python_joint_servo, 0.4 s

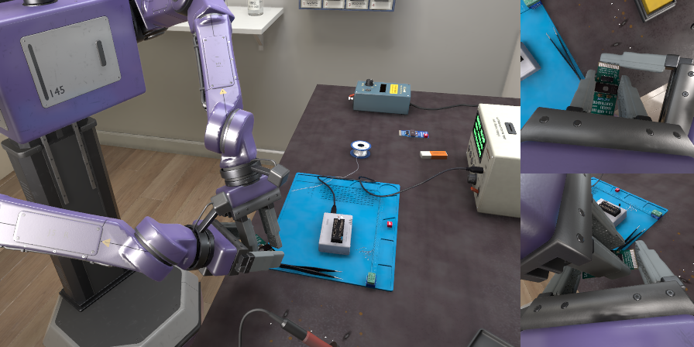R joints 76 33 85 69 136 42 -89, 641 -30 92, 23 85 -48, 96 -27 0, 80. L joints 113 -10 34 62 -38 -44 -131, 651 -31 95, 39 -11 -92, -27 -96 0, 36. Torso joints 691. Camera 1009 -464 615, -53 64 -55, 79 62 -4
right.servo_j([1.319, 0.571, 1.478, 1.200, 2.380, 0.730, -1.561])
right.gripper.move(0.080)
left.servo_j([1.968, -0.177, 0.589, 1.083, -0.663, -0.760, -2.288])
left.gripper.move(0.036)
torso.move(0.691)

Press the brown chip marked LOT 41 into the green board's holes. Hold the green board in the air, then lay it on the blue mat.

right.servo_j([1.317, 0.571, 1.480, 1.199, 2.381, 0.729, -1.565])
right.gripper.move(0.070)
left.servo_j([1.967, -0.178, 0.589, 1.082, -0.662, -0.761, -2.289])
left.gripper.move(0.051)
